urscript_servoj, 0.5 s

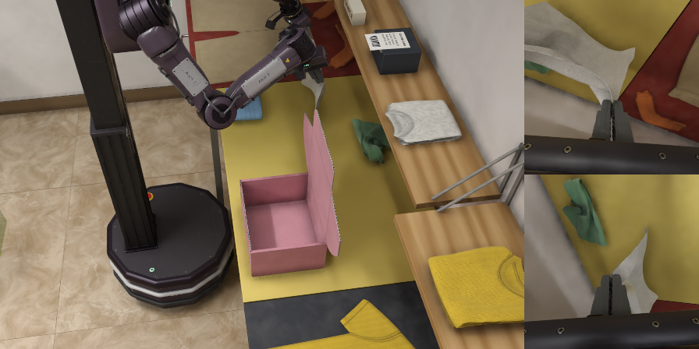R joints 27 17 -23 95 -76 -67 24, 563 -97 247, 46 13 -88, -88 24 -42, 2. L joints 77 31 -91 92 -69 -32 162, 571 109 246, 41 2 -91, -28 95 -11, 3. Torso joints 909. Base. Camera 153 -1455 1397, 11 65 -75, 98 -17 -1
servoj([0.4727, 0.2922, -0.4003, 1.6587, -1.3345, -1.1746, 0.4240]) # right
rq_move(251) # right
servoj([1.3476, 0.5475, -1.5863, 1.5974, -1.2124, -0.5602, 2.8342]) # left
rq_move(249) # left
set_torso([0.909])
set_base([0.000, 0.000, 0.0000])

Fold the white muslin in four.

servoj([0.4901, 0.2633, -0.3604, 1.6731, -1.4546, -1.2009, 0.5045]) # right
rq_move(255) # right
servoj([1.3654, 0.5570, -1.5641, 1.6299, -1.2548, -0.5634, 2.8744]) # left
rq_move(242) # left
set_base([0.000, 0.000, 0.0003])
